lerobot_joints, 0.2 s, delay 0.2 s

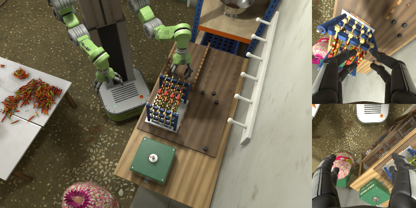R joints -11 -30 91 58 105 165 26, 440 -127 255, 0 0 -100, 0 100 0, 126, tips 18 -74 147, 18 74 147, -18 74 147, -18 -74 147. L joints 12 -2 54 80 126 152 5, 555 259 288, 32 -9 -94, 27 96 0, 33, tips 18 25 146, 18 -24 146, -18 -24 146, -18 24 146. Torso joints 805. Base. Camera 1180 -143 1373, -42 17 -89, 38 92 -1
{"right_j1.pos": -11.1, "right_j2.pos": -30.1, "right_j3.pos": 90.7, "right_j4.pos": 57.6, "right_j5.pos": 104.9, "right_j6.pos": 164.8, "right_j7.pos": 26.0, "right_grip.pos": 100, "right_thumb_x.pos": 18.4, "right_thumb_y.pos": -73.8, "right_thumb_z.pos": 146.7, "right_index_x.pos": 18.4, "right_index_y.pos": 73.6, "right_index_z.pos": 146.7, "right_middle_x.pos": -18.4, "right_middle_y.pos": 73.6, "right_middle_z.pos": 146.7, "right_ring_x.pos": -18.4, "right_ring_y.pos": -73.7, "right_ring_z.pos": 146.7, "left_j1.pos": 11.9, "left_j2.pos": -1.5, "left_j3.pos": 53.6, "left_j4.pos": 80.2, "left_j5.pos": 126.4, "left_j6.pos": 151.6, "left_j7.pos": 4.8, "left_grip.pos": 26, "left_thumb_x.pos": 18.2, "left_thumb_y.pos": 24.6, "left_thumb_z.pos": 146.4, "left_index_x.pos": 18.4, "left_index_y.pos": -24.5, "left_index_z.pos": 146.5, "left_middle_x.pos": -18.4, "left_middle_y.pos": -24.3, "left_middle_z.pos": 146.1, "left_ring_x.pos": -18.4, "left_ring_y.pos": 24.3, "left_ring_z.pos": 146.3, "t1.pos": 804.9, "forward.pos": 0.0, "left.pos": 0.0, "turn_left.pos": 0.0}

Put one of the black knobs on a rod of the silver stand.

{"right_j1.pos": -11.1, "right_j2.pos": -30.0, "right_j3.pos": 90.8, "right_j4.pos": 57.4, "right_j5.pos": 104.8, "right_j6.pos": 164.8, "right_j7.pos": 26.0, "right_grip.pos": 100, "right_thumb_x.pos": 18.4, "right_thumb_y.pos": -73.8, "right_thumb_z.pos": 146.7, "right_index_x.pos": 18.4, "right_index_y.pos": 73.6, "right_index_z.pos": 146.7, "right_middle_x.pos": -18.4, "right_middle_y.pos": 73.6, "right_middle_z.pos": 146.7, "right_ring_x.pos": -18.4, "right_ring_y.pos": -73.6, "right_ring_z.pos": 146.7, "left_j1.pos": 21.3, "left_j2.pos": 5.1, "left_j3.pos": 38.9, "left_j4.pos": 83.6, "left_j5.pos": 131.3, "left_j6.pos": 139.1, "left_j7.pos": 24.5, "left_grip.pos": 26, "left_thumb_x.pos": 18.2, "left_thumb_y.pos": 24.7, "left_thumb_z.pos": 146.4, "left_index_x.pos": 18.4, "left_index_y.pos": -24.6, "left_index_z.pos": 146.4, "left_middle_x.pos": -18.4, "left_middle_y.pos": -24.4, "left_middle_z.pos": 146.0, "left_ring_x.pos": -18.4, "left_ring_y.pos": 24.4, "left_ring_z.pos": 146.3, "t1.pos": 804.6, "forward.pos": 0.0, "left.pos": -0.2, "turn_left.pos": 0.0}
